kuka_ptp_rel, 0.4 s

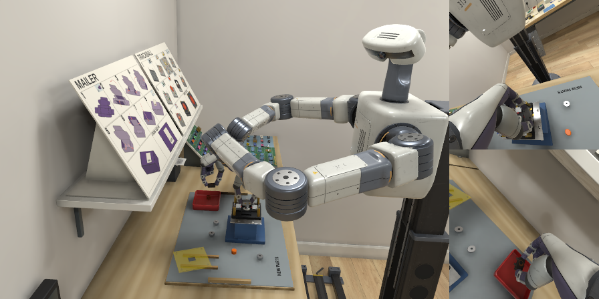R joints 79 40 -88 102 51 -63 55, 603 -120 969, -1 0 -100, 97 25 -1, 13, tips 15 27 124, 15 65 125, 7 45 62, -10 42 56, -22 42 51. L joints 79 25 -77 85 113 -104 -93, 471 81 1016, 3 8 -100, 93 37 6, 13, tips 15 -27 124, 15 -65 125, 7 -45 63, -10 -43 56, -22 -41 51. Torso joints 740. Base. Camera 471 1118 1579, 6 -93 -36, -100 -8 2

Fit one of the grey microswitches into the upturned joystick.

R: PTP_REL {A1 -3.22, A2 0.69, A3 -1.67, A4 -5.49, A5 1.05, A6 8.56, A7 -7.98}
R: GRIP(0.0)
L: PTP_REL {A1 7.18, A2 -8.40, A3 -12.12, A4 -4.43, A5 2.33, A6 -0.43, A7 -15.49}
L: GRIP(0.0)
